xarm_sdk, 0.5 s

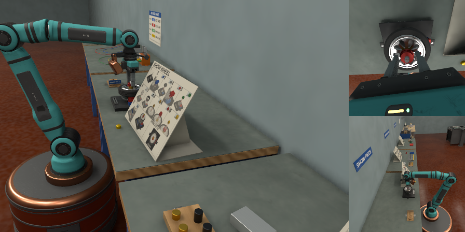R 351 218 119, 0 0 -100, 84 -54 0, 43. Base. Camera 1177 -897 535, -41 82 -40, 88 47 4
arm.set_servo_cartesian([350.7, 217.8, 119.4, -179.9, 0.1, 57.2])
arm.set_gripper_position(333)
base.move(0.0, 0.0, 0.0)

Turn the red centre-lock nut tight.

arm.set_servo_cartesian([350.5, 218.2, 120.3, -180.2, 0.2, 95.6])
base.move(-0.1, 0.1, 0.0)
